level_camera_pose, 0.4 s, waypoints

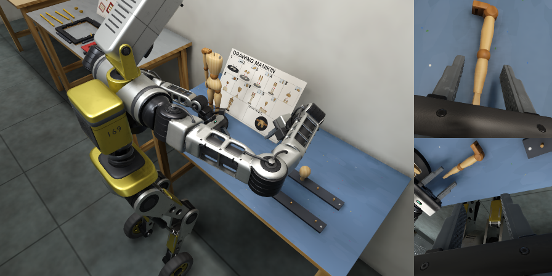R 223 764 709, -41 87 26, 38 43 -82, 45. L 68 928 865, 54 69 -47, -66 1 -75, 47. Base. Camera 979, -1 72 70, 100 1 0
R556691427459587526538543418045 L517732466554569453434501425047 B500500500

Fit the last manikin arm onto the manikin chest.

L523740460555569453434501425047
